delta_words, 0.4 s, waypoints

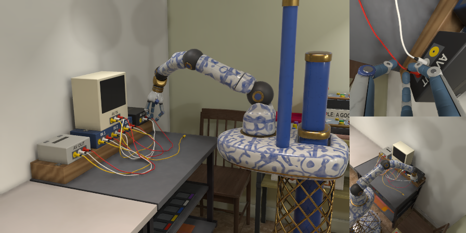R -139 502 1972, -26 96 6, -88 -26 39, 23, tips 0 -34 147, 12 2 145, -12 2 145. Base. Camera 608, 0 25 97, 100 2 0

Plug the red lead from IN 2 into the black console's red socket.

R right 0 open 1t500500500i499503501m500503501
